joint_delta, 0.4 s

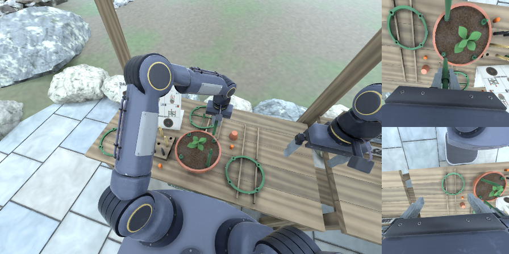R joints -35 -8 -24 111 -23 82 15, 320 -260 483, 0 0 -100, 0 100 0, 110. L joints -17 51 8 81 -29 60 40, 520 27 294, 1 0 -100, 0 100 0, 15. Torso joints 577. Base. Camera 42 19 901, 56 16 -81, 28 -96 0

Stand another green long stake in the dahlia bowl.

L492521494514495469519485 B500500500
